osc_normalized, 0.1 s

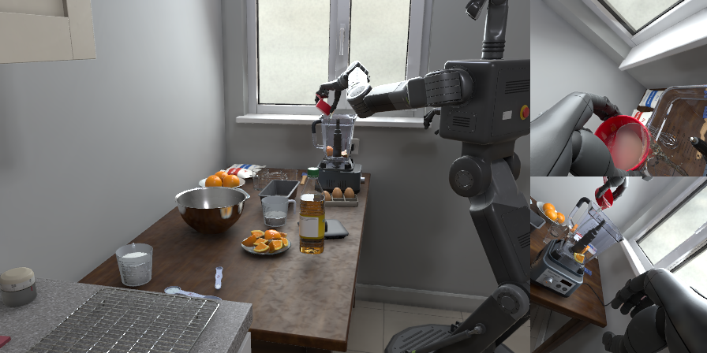R 387 -290 297, 46 4 -89, 81 38 44, 31, tips 15 23 124, 21 70 126, 4 70 125, -13 71 121, -27 72 109. L 712 30 390, 31 18 -93, -95 -2 -31, 67, tips 15 -6 124, 24 -88 125, 6 -87 125, -10 -43 56, -22 -42 51. Base. Camera -845 1487 653, 78 -57 -26, -59 -81 -1

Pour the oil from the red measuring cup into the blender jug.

[0.000, 0.000, 0.000, 0.000, 0.000, 0.000, 0.35, 0.000, 0.000, 0.000, 0.000, 0.000, 0.000, 0.000, 0.000, 0.000, 0.000, 0.000, 0.000, 0.000, 0.000, 0.000, -0.001, -0.005, -0.004, 0.064, -0.029, -0.025, -0.07, 0.000, 0.000, 0.000, 0.000, 0.000, 0.000, 0.000, 0.000, 0.000, 0.000, 0.000, 0.000, 0.000, 0.000, 0.000, 0.000, 0.000, 0.000]
